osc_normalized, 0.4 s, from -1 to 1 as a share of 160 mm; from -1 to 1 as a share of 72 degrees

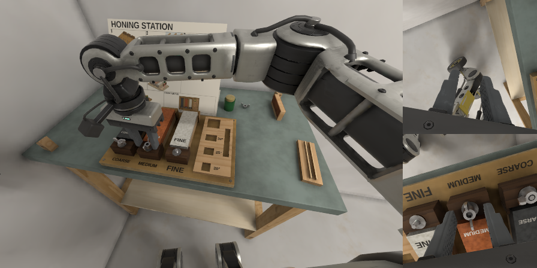R 373 116 76, 0 0 -100, 30 95 0, 38. L 270 389 131, 0 0 -100, 67 -75 0, 30. Base. Head -5 48. Camera 118 -7 382, 66 -6 -75, -9 -100 0

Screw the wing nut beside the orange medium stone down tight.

[0.022, -0.045, 0.053, 0.000, 0.000, 0.021, 0.31, 0.000, 0.000, 0.000, 0.000, 0.000, 0.000, 0.46, 0.000, 0.000, 0.000, 0.000, 0.000]
